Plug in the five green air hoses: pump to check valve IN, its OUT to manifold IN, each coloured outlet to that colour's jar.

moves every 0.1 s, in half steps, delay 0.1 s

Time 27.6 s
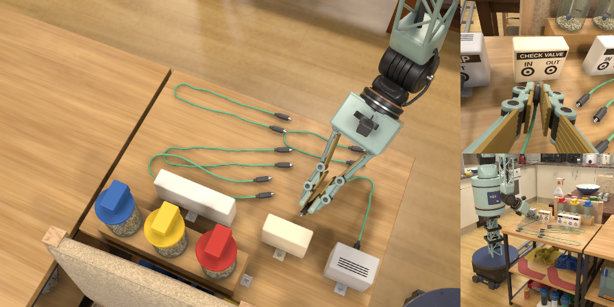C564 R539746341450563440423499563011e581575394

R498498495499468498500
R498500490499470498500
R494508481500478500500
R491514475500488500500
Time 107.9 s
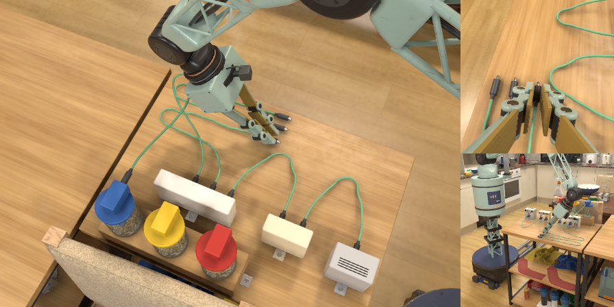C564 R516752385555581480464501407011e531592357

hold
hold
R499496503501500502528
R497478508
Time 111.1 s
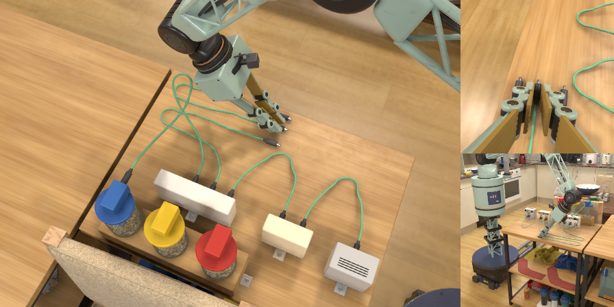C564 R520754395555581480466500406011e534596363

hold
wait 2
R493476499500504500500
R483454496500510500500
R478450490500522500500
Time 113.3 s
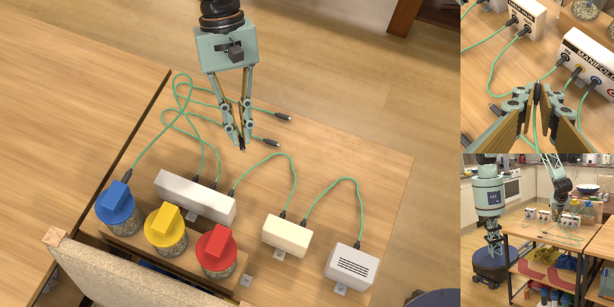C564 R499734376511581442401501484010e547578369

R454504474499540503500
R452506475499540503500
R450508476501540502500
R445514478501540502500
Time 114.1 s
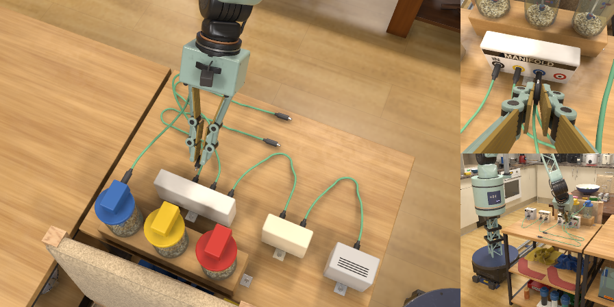C564 R476739367480581445407502536010e545576366

R460536485502506504500
R483518486
hold
hold
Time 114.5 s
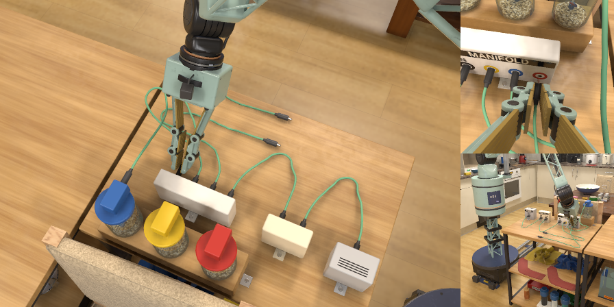C564 R467747366477581446409501541010e540584365

hold
hold
hold
hold
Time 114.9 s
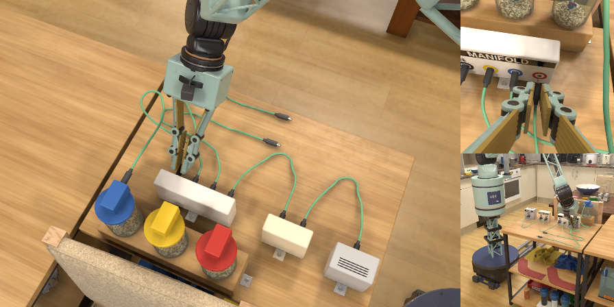C564 R467747366476581446409500541010e541584365

hold
R498500496
R495500493501502502500
R493500490
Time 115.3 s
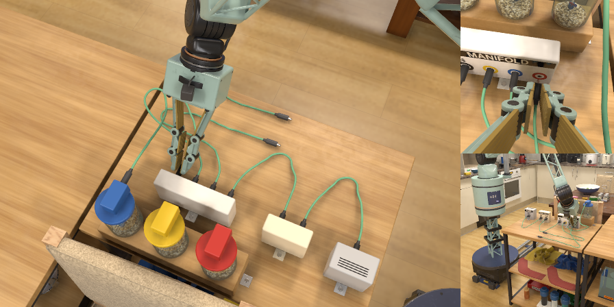C564 R467747365476581446409500541010e540584365

R494500487
R495502485498500501500
R495502485496500502500
R495502483
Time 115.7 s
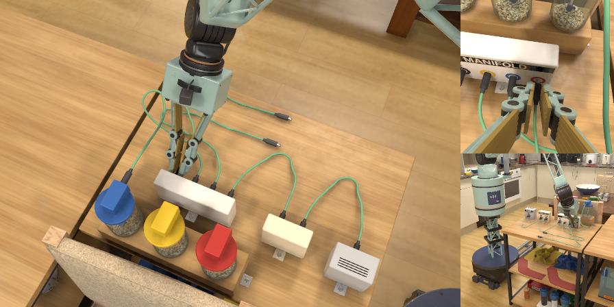C564 R466747364475581447409499542010e540583363

R492502482494498501500
R490504478
R490506476495500502500
R489506470493502505500
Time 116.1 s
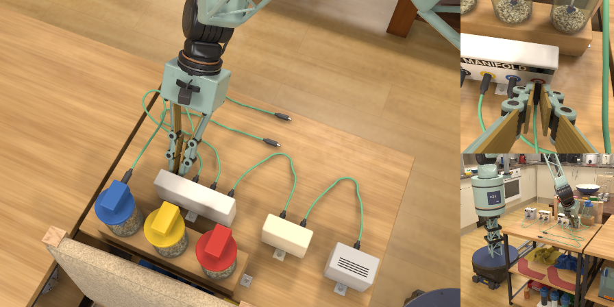C564 R465747363476581446409500541011e539584363

R488504468
hold
hold
R494502485496498502500
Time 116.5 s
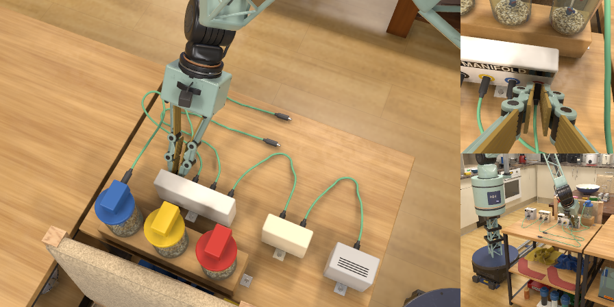C564 R465747362475580446409499542011e539583363

R497500493498498501500
R499500498498500501500
R503500501498500501500
R503500501
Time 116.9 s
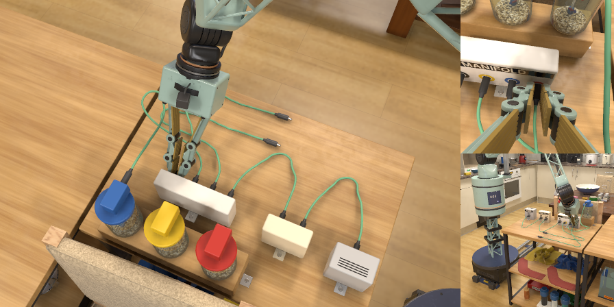C564 R465747362476581447409500541011e539583362

hold
hold
R500500500500500500511
hold
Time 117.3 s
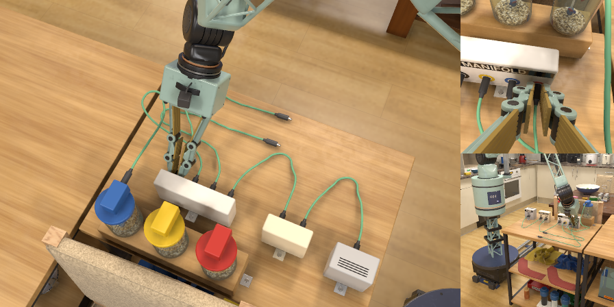C564 R465747362475581447409499542011e539583362

hold
hold
hold
hold
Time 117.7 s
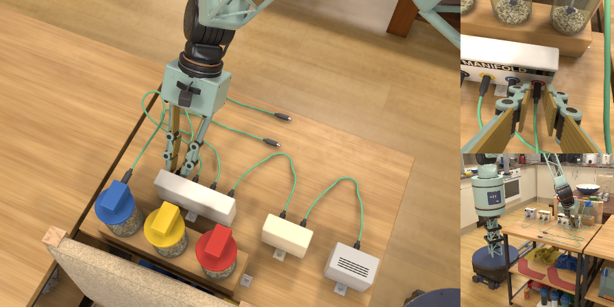C564 R465747363475581447409499542022e539583363

R505490507
R510472518
R523454532500496500534
R540442541500490500500
R563444540499482498500
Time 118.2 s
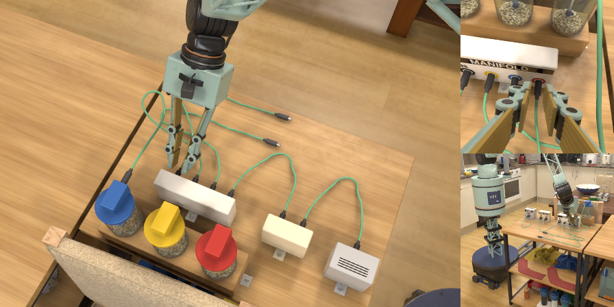C564 R468742366475581447409499541022e542579364

R586454526497472499500
R590470515497464499500
R584482511497460497500
R568490510498460496500
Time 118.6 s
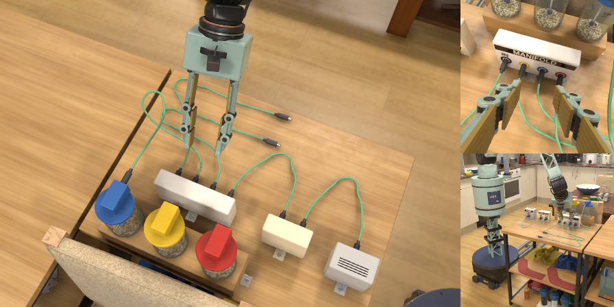C564 R483732372484581443403498525056e550572368

R551498512498460496500
R541502513498458496500
R531508515498458496500
R525510513498460496500
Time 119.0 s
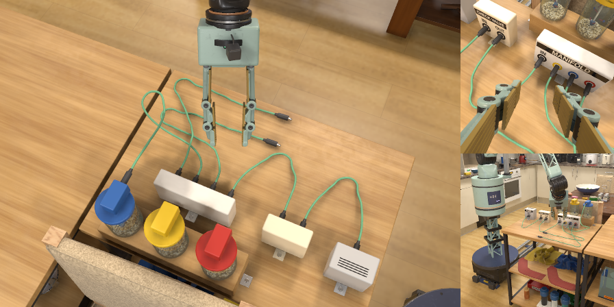C564 R495730375500580440400498497056e550574370

R519510513499460498500
R516514512501460497500
R516514511501460497500
R516512512501460497500
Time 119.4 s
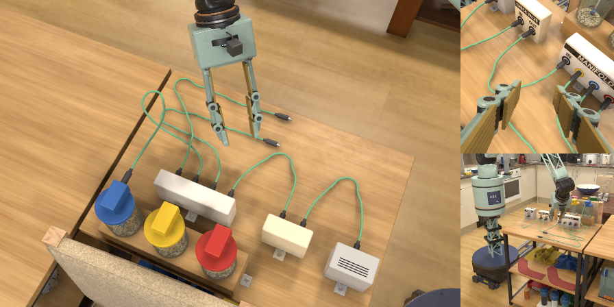C564 R500732378517580442405498469056e546581369

R515514513499462498500
R513514514499462498500
R515514513501460497500
R515514513501460497500
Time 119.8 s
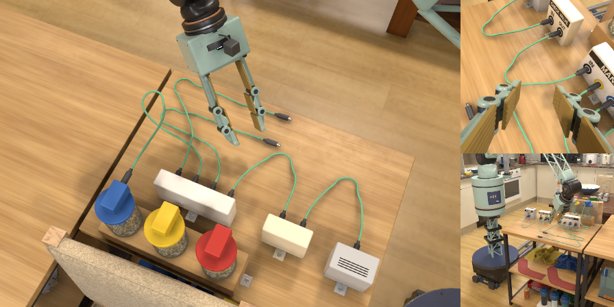C564 R503735381533579449417498445056e541588366

R515512513501462497500
R515512513501462497500
R516512512502460499500
R515514513502462499500
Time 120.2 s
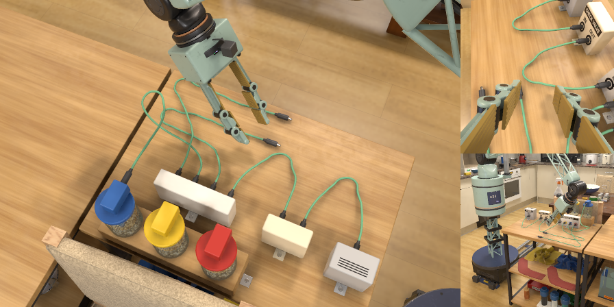C564 R506737384546579459435499424056e536592362

R514512511502464499500
R511512510501468497500
R510506507501474497500
R506504504502484499500
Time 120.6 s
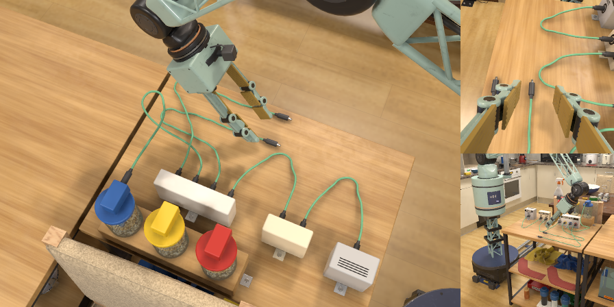C564 R509740386555579472456499410056e532593358

hold
R501500502
hold
hold
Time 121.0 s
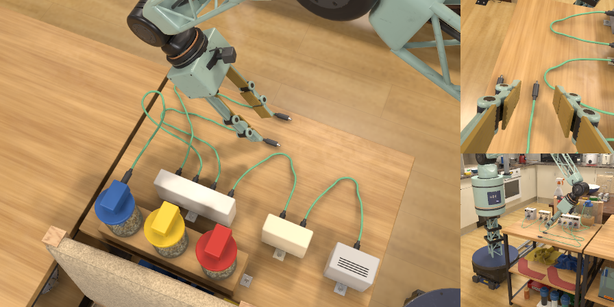C564 R510740387557579477463499407056e531592356

R509524496502502499468
R519544494
R523554492502502499500
R519546494500502500500
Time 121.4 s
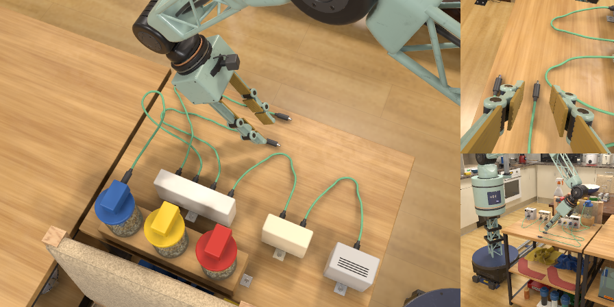C564 R512746386557579477462500408037e530594357

R513534494
R509524496
R507512497
R504508498
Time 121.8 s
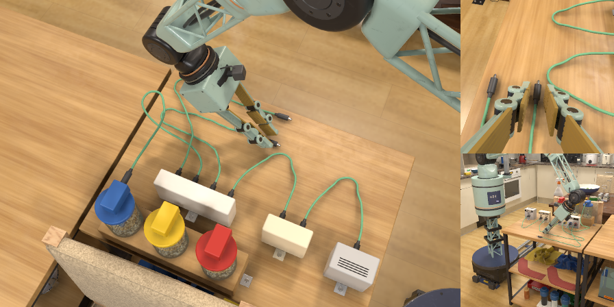C564 R515753385557578476461500408024e530599358

R502506499
R501504497
hold
hold
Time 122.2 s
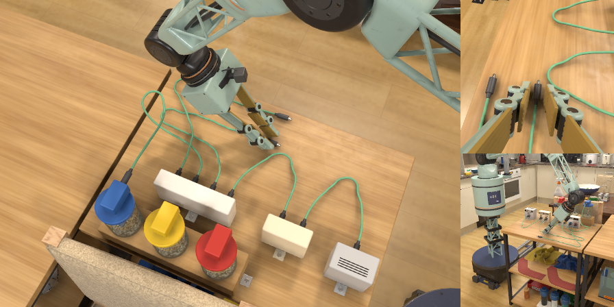C564 R516754385557579476461500408024e530599358

R500500500500500500476
hold
hold
hold
hold
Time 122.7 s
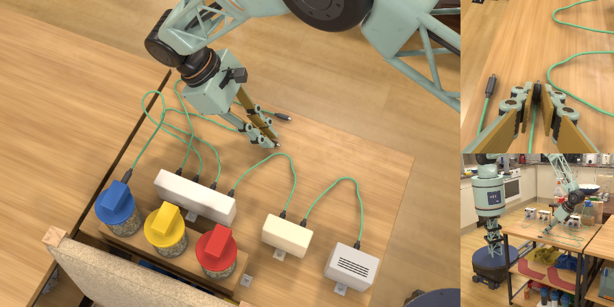C564 R516754385557579476461500408012e530599358

hold
hold
hold
R492472501500504500500
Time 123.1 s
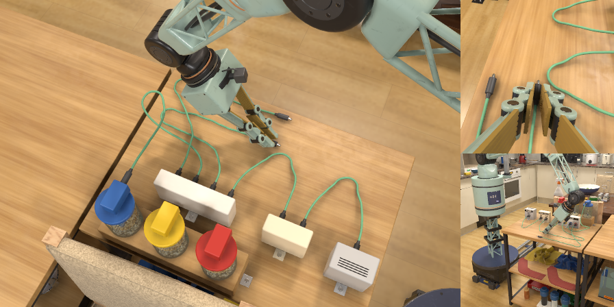C564 R516754385557579476461500408011e530599358

R485446500500510500500
R482430493501522502500
R484436483500532500500
R482434479497538499500
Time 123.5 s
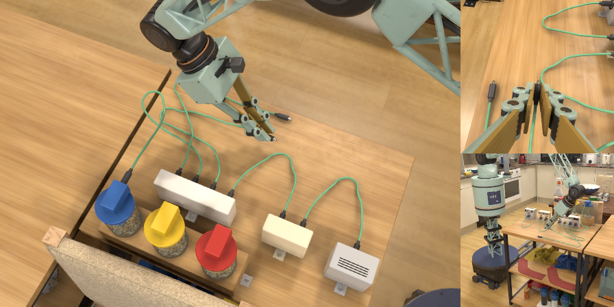C564 R513743384553580472452501412011e532592358

R482434479497540499500
R482436479496542500500
R483438477496542500500
R481442476496540500500
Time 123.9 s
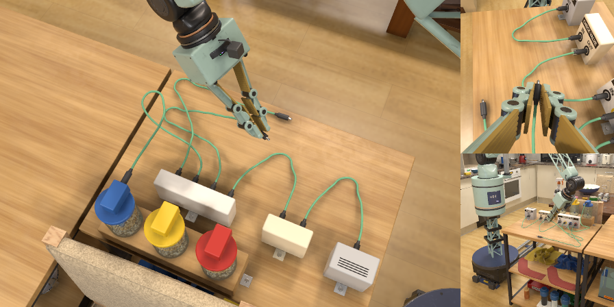C564 R509730379544579458429501429010e537582360

R478446475498540501500
R475452472498540501500
R473454468498540501500
R469462465496540502500
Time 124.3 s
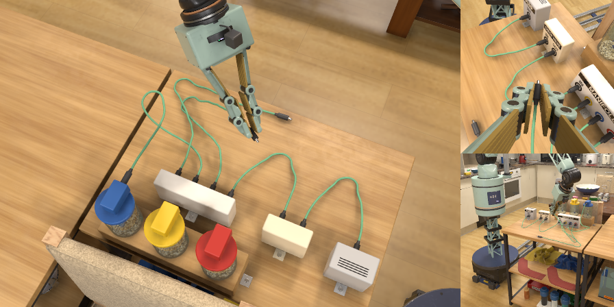C564 R504719373530580448413501451010e543572361

R467466464496540502500
R464474463496540502500
R461480460498540501500
R457486458498542501500
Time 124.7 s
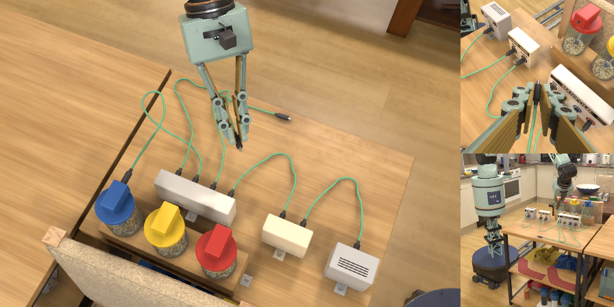C564 R497712366515579441403501477010e547564360

R456490454498542501500
R453494453499540503500
R452498451499540503500
R450500452499540503500
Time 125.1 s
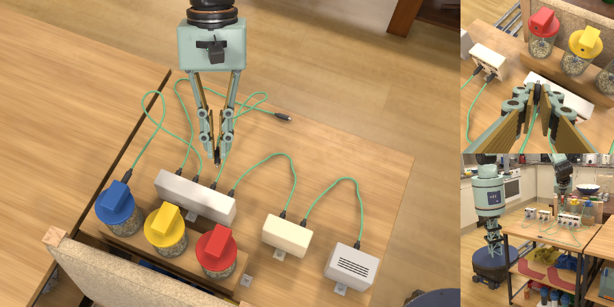C564 R488711356498579439400501505010e549557357

R451498449501540502500
R451498449501538502500
R455498452501536502500
R463500455499526503500
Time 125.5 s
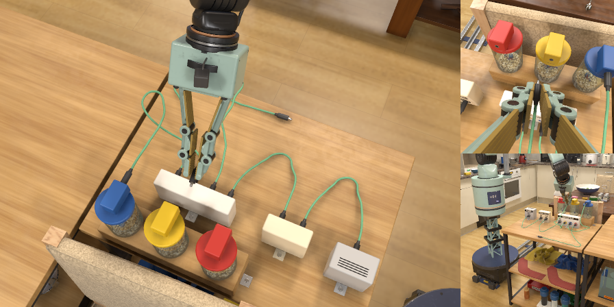C564 R477710345481579442405501532010e549550351

R474500461498514501500
R487500475500506500500
hold
hold
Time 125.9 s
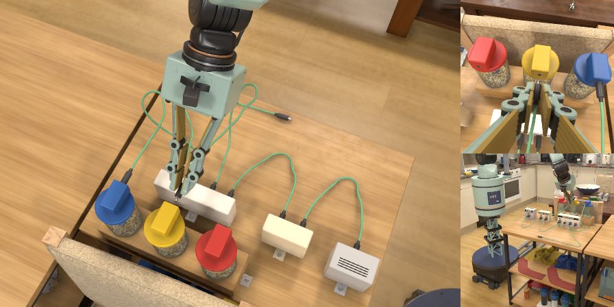C564 R473710339475579444409501541010e548547345

hold
hold
hold
hold
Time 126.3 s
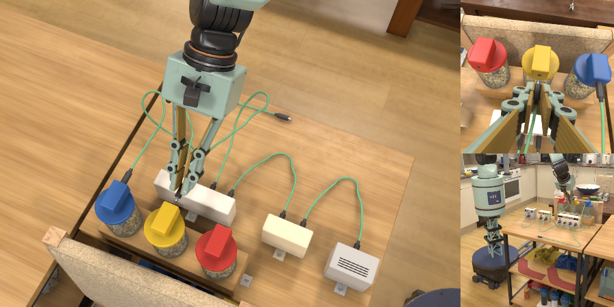C564 R473710339475579444409500541010e548547346

hold
R497500497496500502500
R495500493495502504500
R495500493495502504500
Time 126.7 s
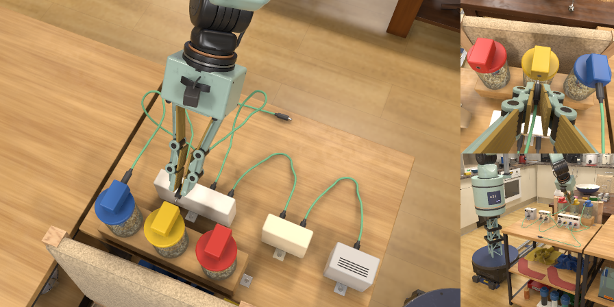C564 R472710338475578443409500541010e548547346

R498498495
R497500493
R495500489
R494500487498500501500
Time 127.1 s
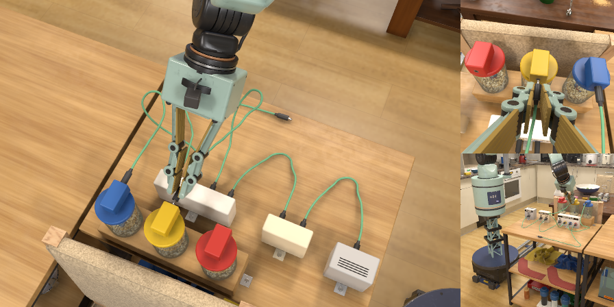C564 R472710337473577442409500542010e547547346

R494500487
R494502485496500502500
R492502482495500502500
R490504478
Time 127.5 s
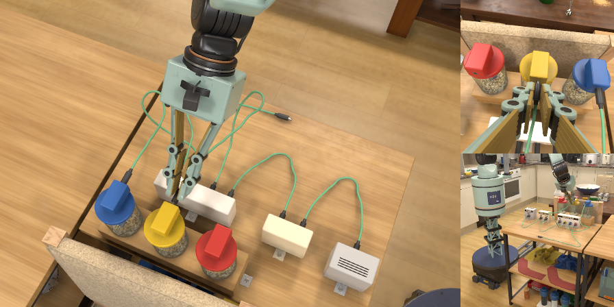C564 R471711336473577442409500542011e547547345

R490502478495500502500
R488504473493500503500
R487504471
R487504471
